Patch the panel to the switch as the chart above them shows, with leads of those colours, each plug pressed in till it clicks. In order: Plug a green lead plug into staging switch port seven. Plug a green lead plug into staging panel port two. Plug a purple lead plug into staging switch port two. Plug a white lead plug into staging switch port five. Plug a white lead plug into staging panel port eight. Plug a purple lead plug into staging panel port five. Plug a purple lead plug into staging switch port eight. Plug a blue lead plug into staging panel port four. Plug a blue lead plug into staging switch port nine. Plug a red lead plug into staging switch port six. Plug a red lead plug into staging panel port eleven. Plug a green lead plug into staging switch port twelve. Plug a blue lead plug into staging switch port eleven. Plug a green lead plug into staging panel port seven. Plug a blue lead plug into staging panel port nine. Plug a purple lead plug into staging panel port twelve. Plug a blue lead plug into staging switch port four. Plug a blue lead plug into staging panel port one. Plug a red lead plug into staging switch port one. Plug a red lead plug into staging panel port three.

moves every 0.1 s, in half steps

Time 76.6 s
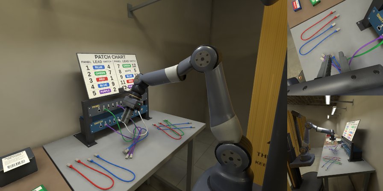C513 R473574423458585468436497577023e560498392

R525560433499436503500
R525560433498436501500
R521560445500446500500
R517564460500460500500
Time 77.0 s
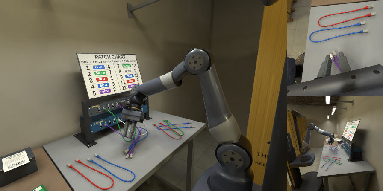C513 R477588410475585453409497542023e554500395

R511558476500478500500
R504550492
R502536499
R503516501500500500500
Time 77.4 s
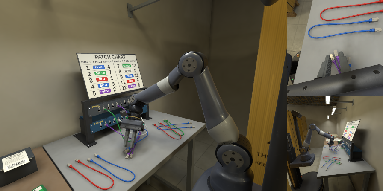C513 R478598408478585451407497536023e549503397

hold
hold
hold
R498506494494498502500
R494512487486496504500
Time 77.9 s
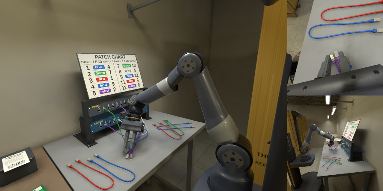C513 R478599407478583448406497535023e548503398

R491518479482494505500
R490520478477494505500
R492522481479494504500
R496524486485496503500
